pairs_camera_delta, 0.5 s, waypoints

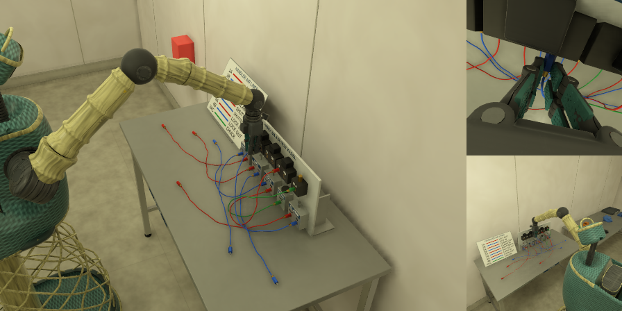R 79 -30 1929, 0 79 61, 41 56 -72, 13. Base. Camera 1368, 0 -79 -61

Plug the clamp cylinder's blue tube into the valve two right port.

position x=+11 y=-2 z=+4 rotation rx=+0.1 ry=+0.4 rz=-0.2 grip=-13 | base forward=+0 left=+0 turn_left=+0.0
